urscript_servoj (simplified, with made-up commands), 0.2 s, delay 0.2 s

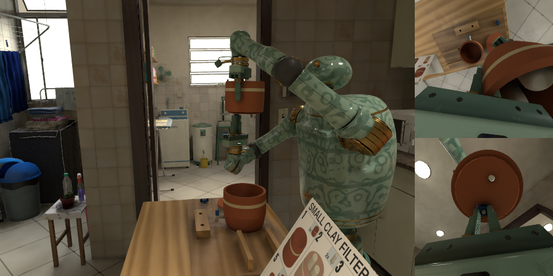R joints 54 34 -69 107 18 106 24, 413 -144 403, -5 1 100, -85 -53 -4, 17. L joints 139 -7 -83 56 -120 149 -19, 420 -60 492, 3 4 -100, -48 -87 -5, 10. Torso joints 301. Base. Camera 635 1065 540, -8 -98 -18, -100 8 -2
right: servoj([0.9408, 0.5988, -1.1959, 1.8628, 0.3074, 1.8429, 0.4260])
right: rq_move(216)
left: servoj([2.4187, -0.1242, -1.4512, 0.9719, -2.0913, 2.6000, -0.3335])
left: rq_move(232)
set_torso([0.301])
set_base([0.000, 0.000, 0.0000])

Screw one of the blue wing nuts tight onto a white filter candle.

right: servoj([0.9568, 0.6092, -1.2223, 1.8661, 0.3095, 1.8565, 0.4976])
right: rq_move(255)
left: servoj([2.4095, -0.1117, -1.4188, 0.9651, -2.0821, 2.5917, -0.3200])
left: rq_move(255)
set_base([0.000, 0.000, -0.0001])
